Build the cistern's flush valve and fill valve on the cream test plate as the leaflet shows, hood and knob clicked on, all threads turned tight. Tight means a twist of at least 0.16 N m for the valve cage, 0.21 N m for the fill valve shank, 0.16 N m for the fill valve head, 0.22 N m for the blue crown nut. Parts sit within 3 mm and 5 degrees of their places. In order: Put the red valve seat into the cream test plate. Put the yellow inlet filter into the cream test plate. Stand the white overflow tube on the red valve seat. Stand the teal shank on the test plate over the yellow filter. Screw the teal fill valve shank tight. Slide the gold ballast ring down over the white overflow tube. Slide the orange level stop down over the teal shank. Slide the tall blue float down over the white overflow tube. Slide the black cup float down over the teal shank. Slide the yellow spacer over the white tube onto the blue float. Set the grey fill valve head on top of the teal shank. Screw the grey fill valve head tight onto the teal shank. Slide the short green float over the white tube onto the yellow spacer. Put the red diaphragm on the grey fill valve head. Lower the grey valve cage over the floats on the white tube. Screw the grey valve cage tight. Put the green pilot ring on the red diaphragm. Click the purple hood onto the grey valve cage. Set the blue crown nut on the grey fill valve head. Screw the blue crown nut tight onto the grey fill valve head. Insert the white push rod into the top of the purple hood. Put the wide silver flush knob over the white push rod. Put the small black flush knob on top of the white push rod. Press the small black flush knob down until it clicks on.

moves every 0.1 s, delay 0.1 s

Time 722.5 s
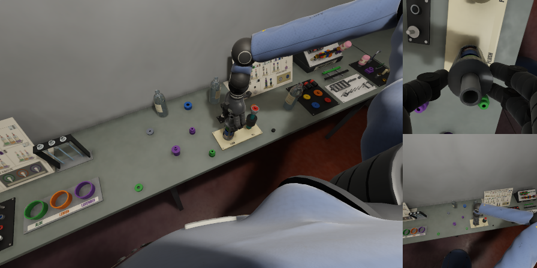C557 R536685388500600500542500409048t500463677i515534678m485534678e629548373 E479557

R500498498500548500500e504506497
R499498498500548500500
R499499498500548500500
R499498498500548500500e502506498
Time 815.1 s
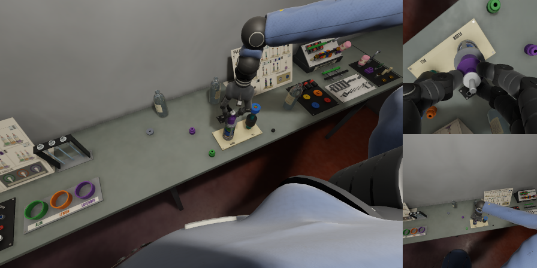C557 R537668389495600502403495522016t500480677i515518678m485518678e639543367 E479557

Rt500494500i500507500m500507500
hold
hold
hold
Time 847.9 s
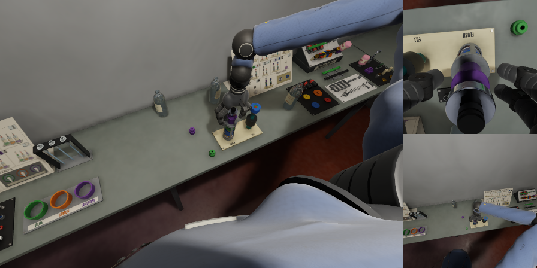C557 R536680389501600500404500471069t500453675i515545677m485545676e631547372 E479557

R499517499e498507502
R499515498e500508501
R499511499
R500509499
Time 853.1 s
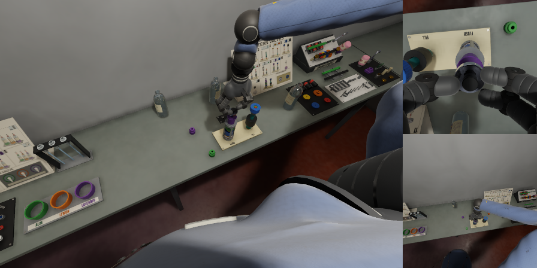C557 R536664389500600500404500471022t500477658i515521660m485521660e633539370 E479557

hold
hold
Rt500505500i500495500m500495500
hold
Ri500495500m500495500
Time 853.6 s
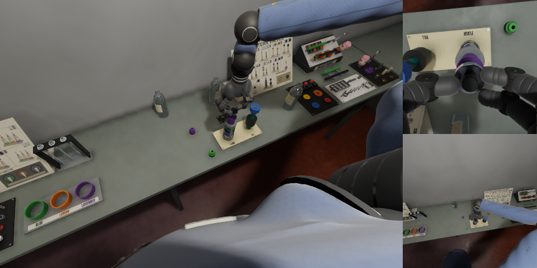C557 R536665389500600500404500471020t500478658i515520660m485521660e633539370 E479557

Rt500503500i500495500m500495500
Rt500503500i500495500m500495500
Rt500498500i500501500m500495500
Rm500495500
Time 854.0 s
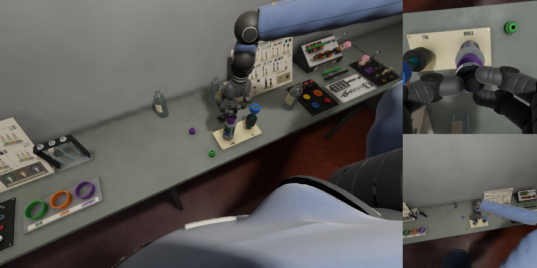C557 R536665389500600500404500471010t500482659i515515661m485514660e633539370 E479557

Rt500501499i500498499m500500499
Rt500504499i500496499
hold
R500497498i500498499
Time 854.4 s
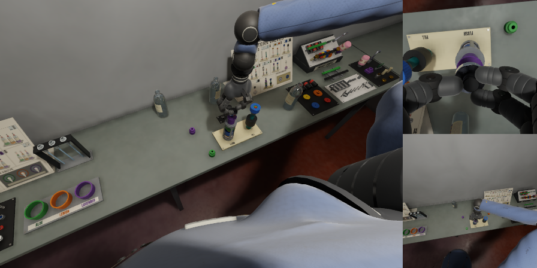C557 R536665389500600500404500471010t500481658i515515660m485513660e633539370 E479557

R500493498m500499500
R499492499
R499495499t500501499
hold
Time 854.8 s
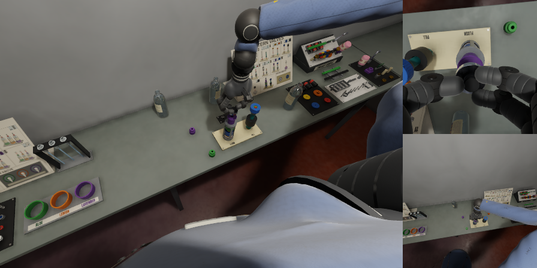C557 R536663389500600500404500471009t500482658i515515660m485513660e634538370 E479557

R499498498
hold
R499500499
R499504499
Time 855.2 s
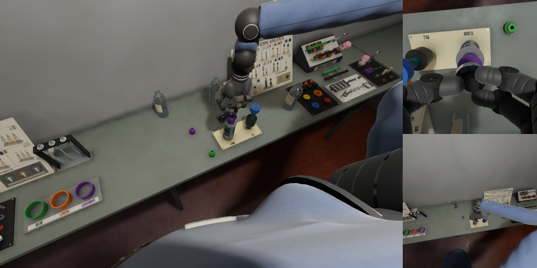C557 R536663389500600500404500471009t500482658i515515660m485513660e634538370 E479557

R499505498
hold
R500499499
hold
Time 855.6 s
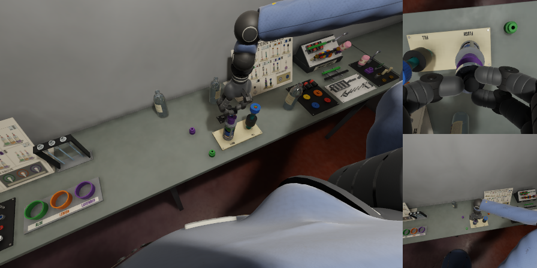C557 R536665389500600500404500471009t500482658i515515660m485513660e633539370 E479557

Rt500502500i500497499
hold
Rt500501500i500498500
Rt500500499i500500499
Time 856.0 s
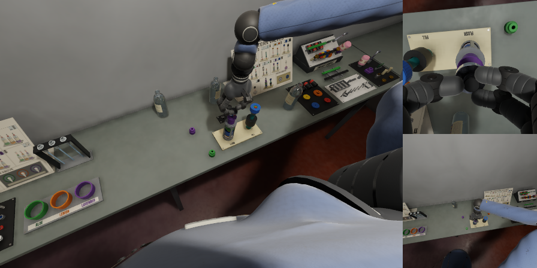C557 R536665389500600500404500471009t500482659i515515660m485513660e634539370 E479557

Rt500498500i500502500m500501500
R499499498t500497500i500503500m500503500
Rt500496500i500504500m500505500
Ri500504500m500505500
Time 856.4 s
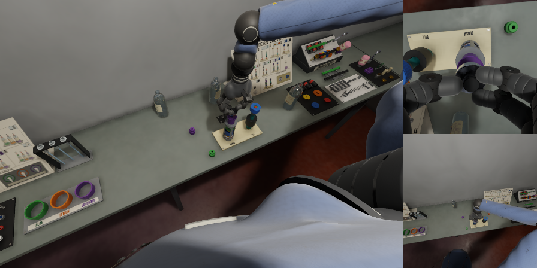C557 R536665389500600500404500471013t500480659i515516660m485514660e634539370 E479557

Rt500499500m500505500
hold
hold
hold
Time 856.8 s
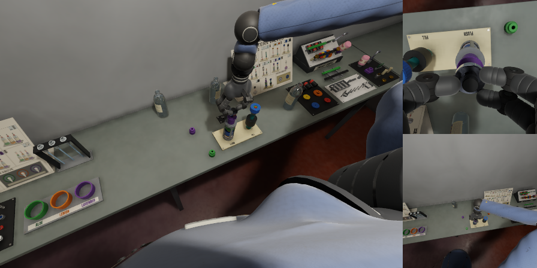C557 R536665389500600500404500471020t500478659i515520660m485520660e634539370 E479557

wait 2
R500494499t500494500i500507500m500507500
R501487499t500486501i500515501m500515502
R503478500t500484508i500522514m500522515
R507471500t500482516i500519516m500519516
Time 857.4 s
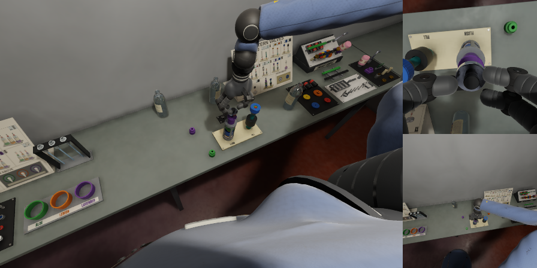C557 R536662389500600500404500471033t500472659i515527661m485527660e634539369 E479557

R513463502e517486485
R516457503t500494507e520484482
R519454504e522486480
R520455504e521488480
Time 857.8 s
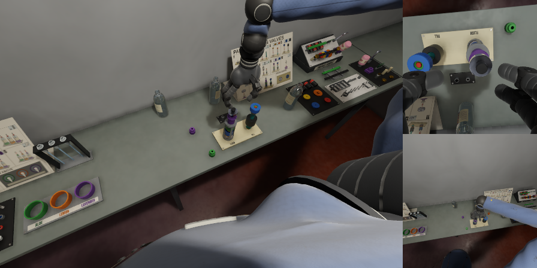C557 R542647390500600500404500471070t500454675i515546677m485546676e641532363 E479557

R519460504t500499499e519492482
R515468503t500499500e514493486
R510477503e510493490
R505486501e504495495
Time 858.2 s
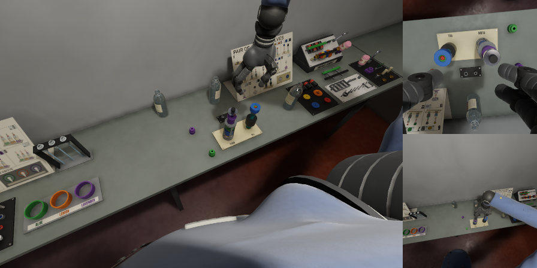C557 R550630393499600500404500471070t500453675i515546677m485546676e649528356 E479557

R502492500
hold
R500499498500500500500
hold
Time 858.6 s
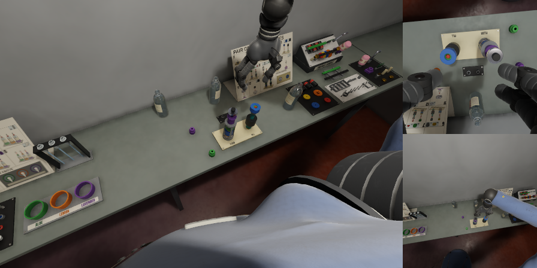C557 R552626393500600500404500471071t500453675i515546677m485546676e650526355 E479557

hold
hold
hold
hold
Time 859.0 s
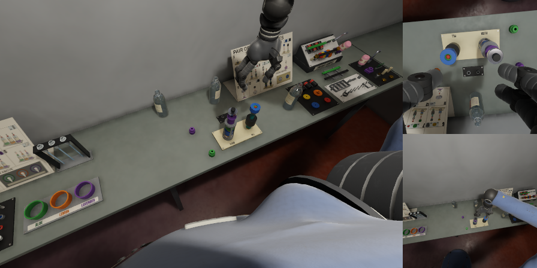C557 R552626393500600500404500471071t500453675i515546677m485546676e650526354 E479557

hold
hold
R499498498
hold
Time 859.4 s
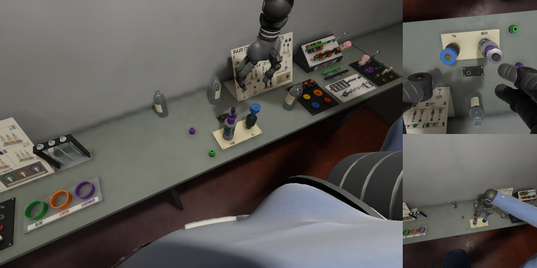C557 R552626393500600500404500471071t500453675i515546677m485546676e650526354 E479557

hold
hold
hold
hold
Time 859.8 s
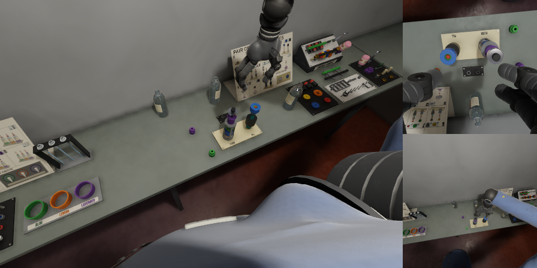C557 R552626393500600500404500471071t500453675i515546677m485546676e650526354 E479557

done
